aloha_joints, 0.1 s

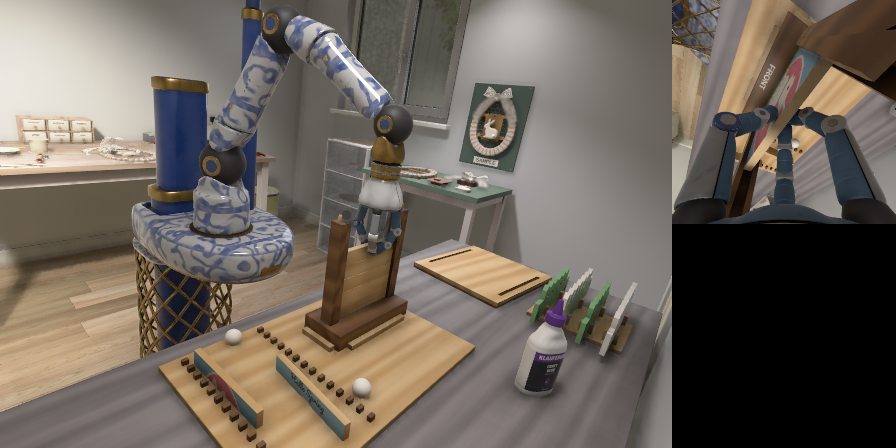R joints -30 19 -17 107 6 55 10, 468 111 987, 0 -1 -100, 100 1 0, 10, tips 0 -16 146, 8 7 144, -10 7 144. Torso joints 531. Base. Camera 908 -501 1277, -64 71 -31, 71 69 11
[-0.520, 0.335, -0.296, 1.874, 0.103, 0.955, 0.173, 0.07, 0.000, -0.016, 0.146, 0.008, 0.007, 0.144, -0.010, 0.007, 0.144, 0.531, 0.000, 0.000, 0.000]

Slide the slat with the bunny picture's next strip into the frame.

[-0.520, 0.338, -0.296, 1.876, 0.102, 0.949, 0.173, 0.07, 0.000, -0.017, 0.146, 0.009, 0.007, 0.144, -0.011, 0.007, 0.144, 0.531, 0.000, 0.000, 0.000]
